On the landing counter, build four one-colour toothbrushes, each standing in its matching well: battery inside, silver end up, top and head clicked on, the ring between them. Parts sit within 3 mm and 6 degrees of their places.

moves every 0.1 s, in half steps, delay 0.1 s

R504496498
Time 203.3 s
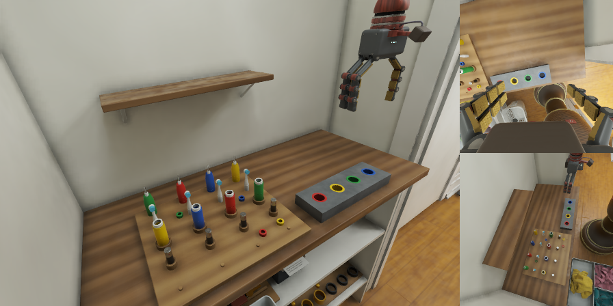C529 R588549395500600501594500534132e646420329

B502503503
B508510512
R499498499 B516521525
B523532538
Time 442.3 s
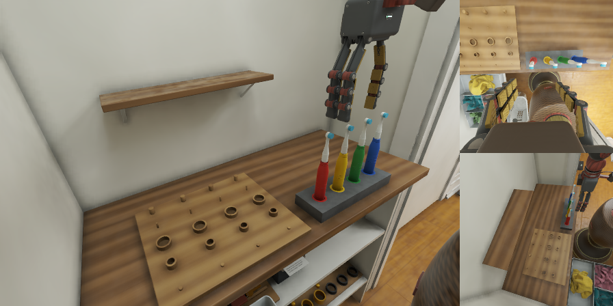C529 R559537358500600500587500550091e632435290

hold
hold
hold
hold
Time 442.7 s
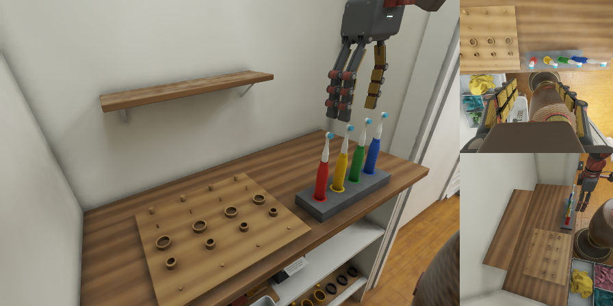C529 R559537358500600500587500550090e632435290

hold
hold
hold
hold
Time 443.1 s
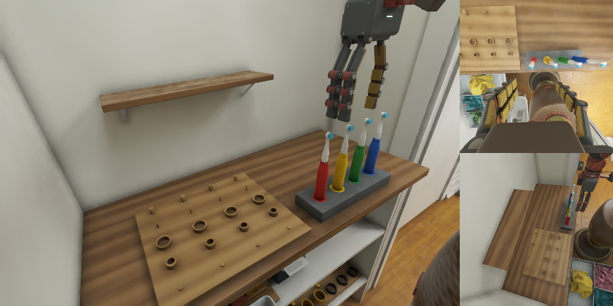C529 R559537358500600500587500550090e632435290

done
